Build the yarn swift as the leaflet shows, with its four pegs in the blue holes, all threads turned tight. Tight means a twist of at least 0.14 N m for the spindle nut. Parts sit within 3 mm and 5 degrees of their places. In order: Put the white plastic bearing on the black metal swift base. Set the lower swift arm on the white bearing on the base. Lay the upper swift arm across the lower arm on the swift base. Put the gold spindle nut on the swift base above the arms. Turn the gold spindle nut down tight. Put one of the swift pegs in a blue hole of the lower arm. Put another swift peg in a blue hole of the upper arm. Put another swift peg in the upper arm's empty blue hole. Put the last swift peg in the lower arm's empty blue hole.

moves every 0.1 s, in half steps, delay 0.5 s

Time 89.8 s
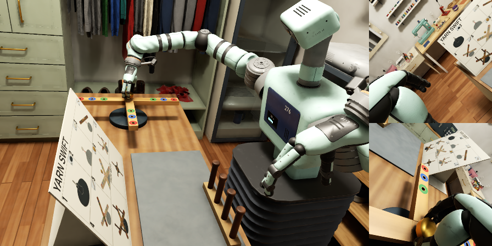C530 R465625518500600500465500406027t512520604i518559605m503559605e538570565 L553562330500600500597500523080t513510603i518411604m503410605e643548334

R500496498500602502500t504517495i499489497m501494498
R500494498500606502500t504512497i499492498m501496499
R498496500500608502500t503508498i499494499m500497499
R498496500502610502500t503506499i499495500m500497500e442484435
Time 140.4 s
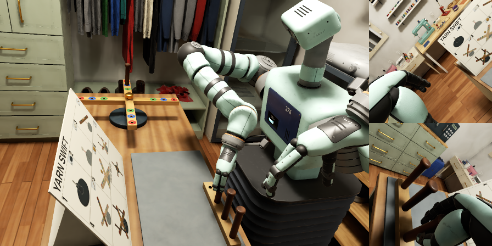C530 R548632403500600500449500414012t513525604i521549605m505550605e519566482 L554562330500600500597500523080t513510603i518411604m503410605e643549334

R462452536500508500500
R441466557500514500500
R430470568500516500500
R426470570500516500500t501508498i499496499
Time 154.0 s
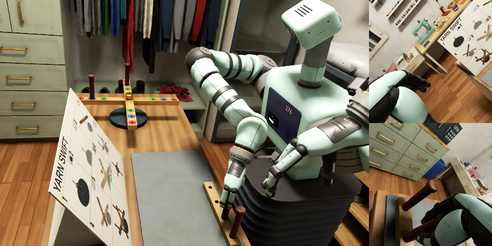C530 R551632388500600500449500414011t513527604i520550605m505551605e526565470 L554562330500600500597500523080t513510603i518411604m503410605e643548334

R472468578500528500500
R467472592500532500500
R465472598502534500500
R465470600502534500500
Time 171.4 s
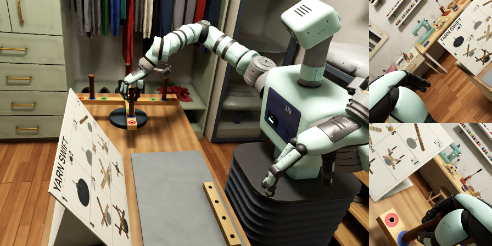C530 R472611483500600500408500460012t513527604i520552605m505552605e533561556 L554562330500600500597500523080t513510603i518411604m503410605e643548334

Rt500499500i500501500m500501500
Rt500499500i500502500
Rt500498500i500502500m500502500
Rt500498500i500503500m500503500
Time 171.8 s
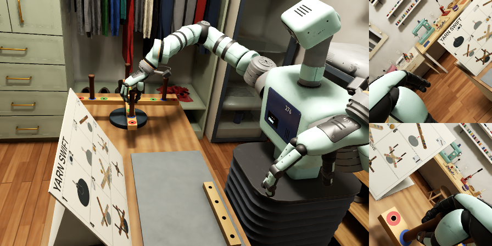C530 R473614483500600500408500460012t513527604i520552605m505552605e533562556 L554562330500600500597500523080t513510603i518411604m503410605e643548334

Rt500494500i500506500m500506500
Rt500490500i500509500m500509500
hold
Rm500505500
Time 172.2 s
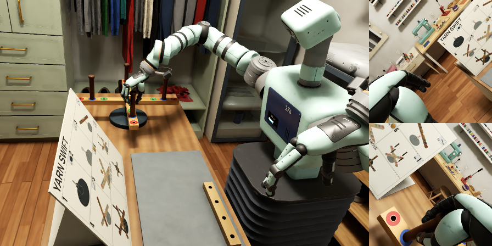C530 R473614483500600500408500460015t513526604i520553605m505553605e533562556 L554562330500600500597500523080t513510603i518411604m503410605e643548334

Ri500502500
R502492502
R502474502
R502454500
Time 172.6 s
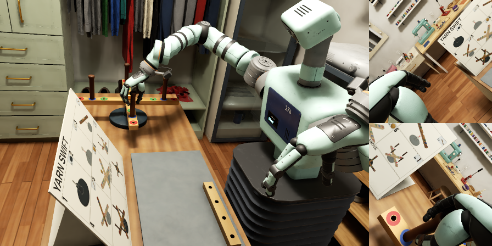C530 R473614483500600500408500460028t513519604i520560605m505560605e533562556 L554562330500600500597500523080t513510603i518411604m503410605e643548334

R502432500
R508422494
R526432471
R543450446
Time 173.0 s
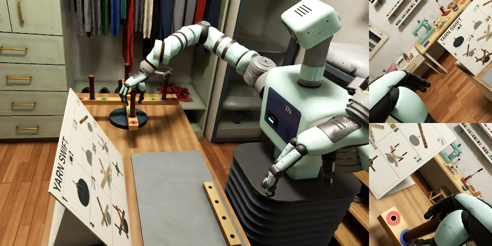C530 R473613483500600500408500460035t513515604i520563605m506564605e533561556 L554562330500600500597500523080t513510603i518411604m503410605e643548334

R550466431
R556478425
R558482423e481470449
R556482427e485466445
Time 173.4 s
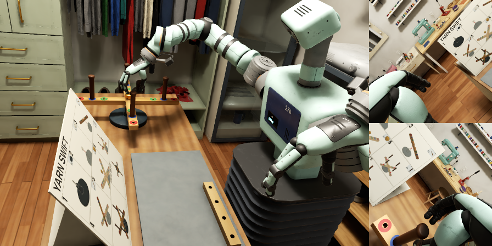C530 R474599482500600500408500460035t513515604i520563605m506564605e534555555 L554562330500600500597500523080t513510603i518411604m503410605e643548334

R551484437
R541488450
R528490466
R519494481
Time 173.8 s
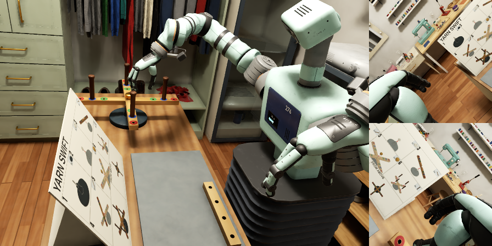C530 R485592466499600500408500460035t513515604i520563605m506564605e530549545 L554562330500600500597500523080t513510603i518411604m503410605e643548334

R510496493
hold
hold
hold
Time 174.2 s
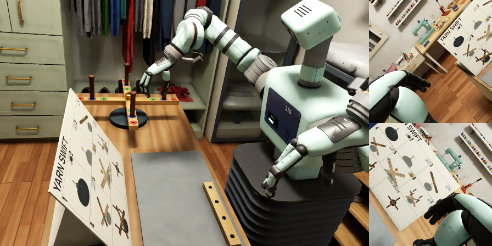C530 R495589452499600500408500460035t513515604i520563605m506564605e528544535 L554562329500600500597500523080t513510603i518411604m503410605e643549334

hold
hold
hold
hold
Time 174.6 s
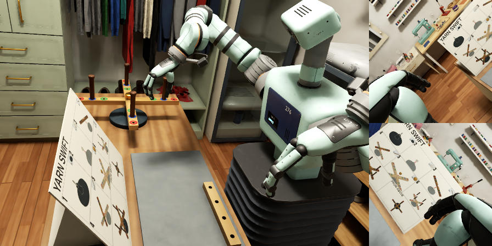C530 R497589450500600500408500460035t513515604i520563605m506564605e528544534 L554562330500600500597500523080t513510603i518411604m503410605e643549334

hold
hold
hold
hold
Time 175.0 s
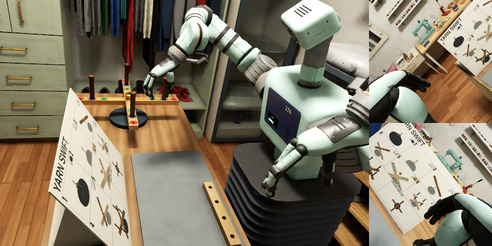C530 R497589450500600500408500460035t513515604i520563605m506564605e528544534 L554562330500600500597500523080t513510603i518411604m503410605e643549334

hold
hold
hold
hold
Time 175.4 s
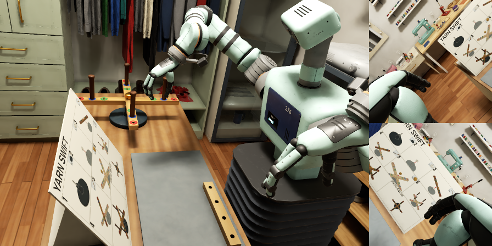C530 R497589450500600500408500460035t513515604i520563605m506564605e528544534 L554562330500600500597500523080t513510603i518411604m503410605e643549334

done
